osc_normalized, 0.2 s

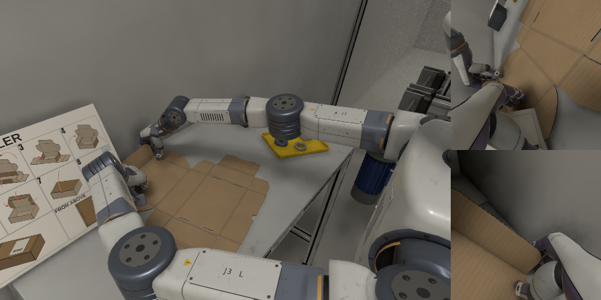R 813 -133 26, -1 -2 -100, 99 11 -1, 27, tips 15 26 125, 21 67 125, 4 68 126, -12 68 122, -28 70 110. L 727 58 23, 33 3 -94, -5 100 1, 96, tips 20 13 123, 21 -103 125, 4 -104 125, -12 -105 122, -27 -101 104. Base. Camera 171 491 675, 41 -71 -57, -84 -54 7

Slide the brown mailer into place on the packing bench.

[0.002, 0.016, 0.003, 0.000, 0.000, 0.000, 0.49, 0.000, 0.000, 0.000, 0.000, 0.000, 0.000, 0.000, 0.000, 0.000, 0.000, 0.000, 0.000, 0.000, 0.000, 0.000, 0.005, -0.001, 0.001, -0.012, 0.001, -0.019, -0.81, -0.011, 0.000, 0.002, 0.000, 0.000, 0.000, 0.000, 0.000, 0.000, 0.000, 0.000, 0.000, 0.000, 0.000, 0.000, 0.000, 0.000, 0.000]
